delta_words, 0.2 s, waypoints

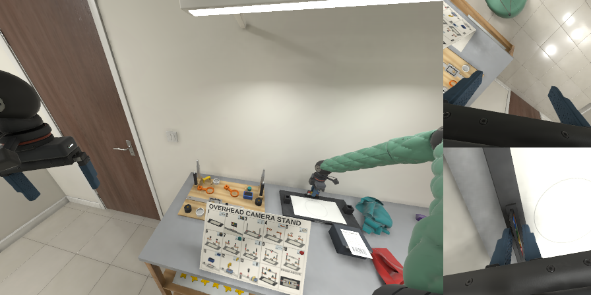R 598 743 686, 0 100 -1, -22 -1 -98, 18. L -371 259 254, 0 100 0, -96 0 -29, 110. Base. Camera 797, 0 50 86, 100 0 0

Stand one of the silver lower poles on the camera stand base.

R left 2 up 34 away 1 tipaway 1 L right 0 tipaway 0 B500500500
